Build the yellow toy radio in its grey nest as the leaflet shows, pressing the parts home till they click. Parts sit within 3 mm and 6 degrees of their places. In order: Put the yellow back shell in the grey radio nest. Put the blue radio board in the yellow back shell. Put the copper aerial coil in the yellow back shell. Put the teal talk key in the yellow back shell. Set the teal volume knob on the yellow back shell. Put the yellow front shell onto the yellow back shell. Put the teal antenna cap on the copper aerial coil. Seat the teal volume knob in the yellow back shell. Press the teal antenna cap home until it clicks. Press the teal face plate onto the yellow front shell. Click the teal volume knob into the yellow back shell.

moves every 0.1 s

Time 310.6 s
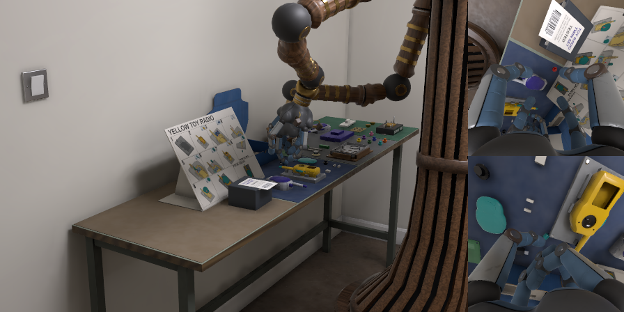C516 R554684863500600500415500448019t500487671i474500609m500525679r517500640e659613873 L540653791466594509428480433080t500550679i550500679m500450679r450500679e540535699

Rt500510502
Rt500502503
Rt500499503
Rt500498503
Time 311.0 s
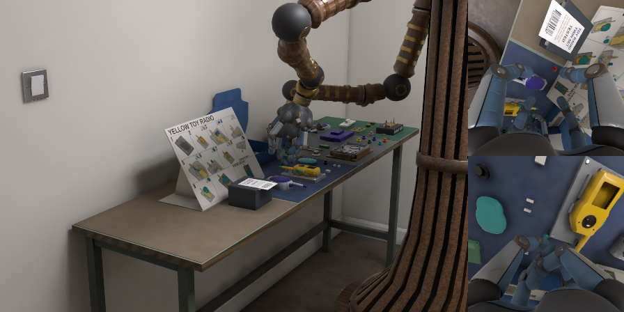C516 R554684863500600500415500448016t500494676i474500609m500529679r517500640e659613873 L540653791466594509428480433080t500550679i550500679m500450679r450500679e540535699

hold
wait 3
R505502502i500500503r503500495
R508504504
R508506504r503500495
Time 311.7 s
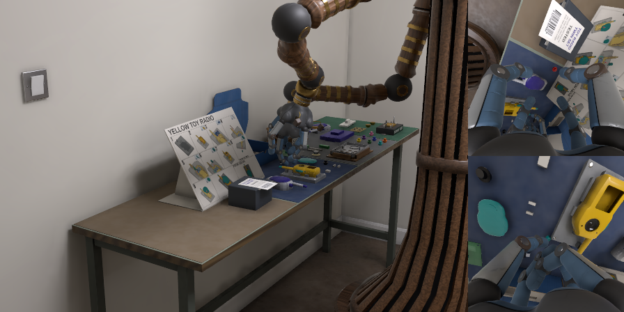C516 R556686864499600500415500448016t500494677i474500609m500529679r516500641e660614873 L540653791466594509428480433080t500550679i550500679m500450679r450500679e540535699

R506506503r503500495
R504507502
R502506501r503500495
R501506500
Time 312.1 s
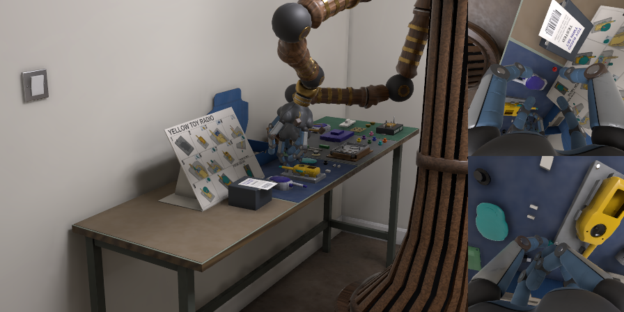C516 R557689864500600500415500448016t500494677i474500609m500529679r516500641e662614873 L540653791466594509428480433080t500550679i550500679m500450679r450500679e540535699

R501505500
R501503500
R501501500
R501501500
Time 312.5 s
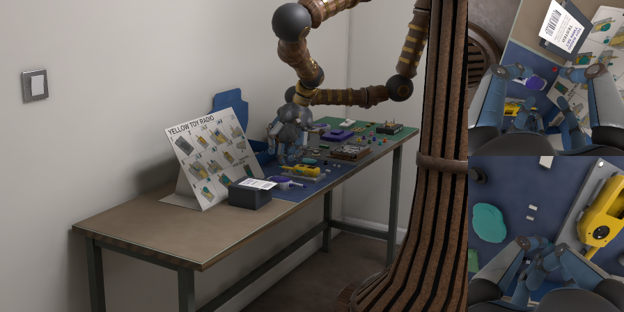C516 R557690864500600500415500448016t500494677i474500609m500529679r516500641e661614873 L540653791466594509428480433080t500550679i550500679m500450679r450500679e540535699

hold
hold
Rm500498500
hold
Rm499498500
hold
hold
Rm500499500
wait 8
R501498500
hold
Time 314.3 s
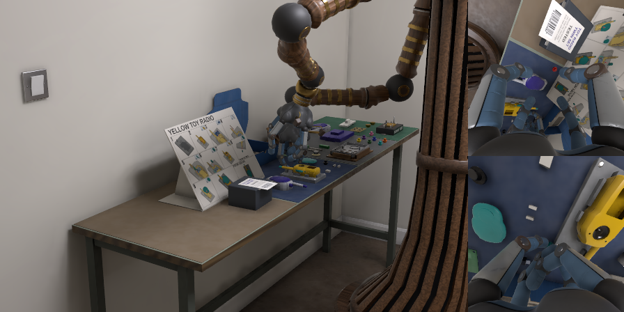C516 R557690864500600500415500448014t500494677i474500609m500527679r516500641e661614873 L540653791466594509428480433080t500550679i550500679m500450679r450500679e540535699

R501498500
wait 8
Rt500500499i500500504r504500494
hold
R501500501t500501499
Rt500502498r504500494
hold
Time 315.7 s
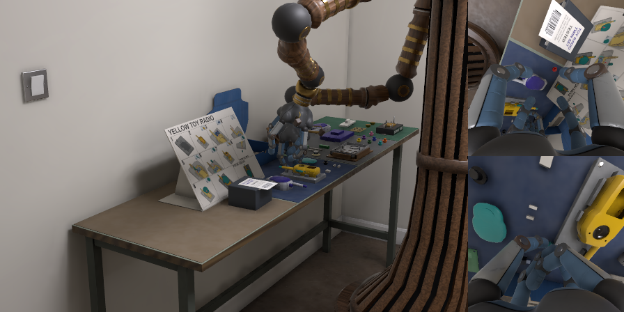C516 R557690864500600500415500448012t500496674i473500609m500527679r516500641e661614873 L540653791466594509428480433080t500550679i550500679m500450679r450500679e540535699

hold
Rt500501499i501500504m500497500
hold
Rm500497500
Rm500497500
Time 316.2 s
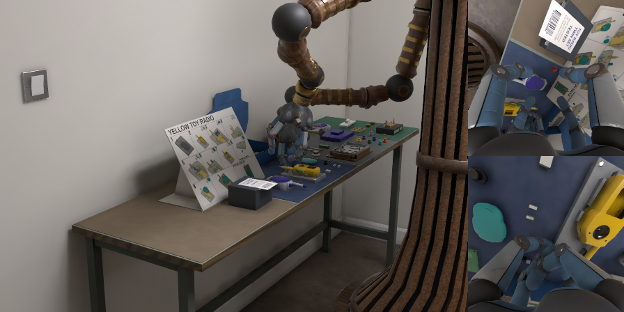C516 R557690864500600500415500448008t500497673i473500609m500524679r516500641e661614873 L540653791466594509428480433080t500550679i550500679m500450679r450500679e540535699

Rt500500501m500497500
Rm500497500
Rm500497500
Rt500500499m500497500
